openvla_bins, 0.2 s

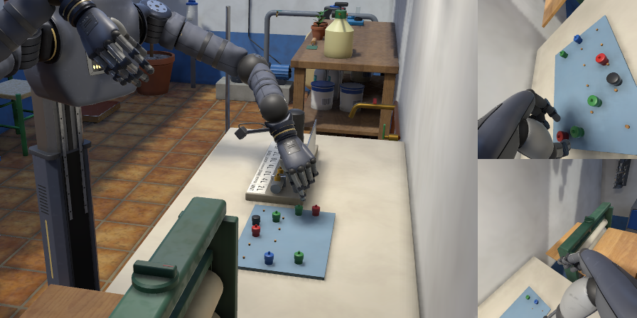R -182 -187 1149, 70 55 46, 21 46 -87, 96, tips 15 -12 123, 21 106 124, 4 106 125, -13 107 122, -28 104 102. L 150 84 1507, 26 87 42, -25 -36 90, 19, tips 15 -23 124, 15 -71 125, 6 -43 74, -10 -40 66, -22 -39 60. Base. Camera 696, 1 -93 -36

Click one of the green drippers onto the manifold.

128 128 128 128 128 128 255 128 128 128 128 128 128 128 128 128 128 128 128 128 128 128 128 139 133 128 128 128 50 128 128 128 128 128 128 128 128 128 128 128 128 128 128 128 128 128 128
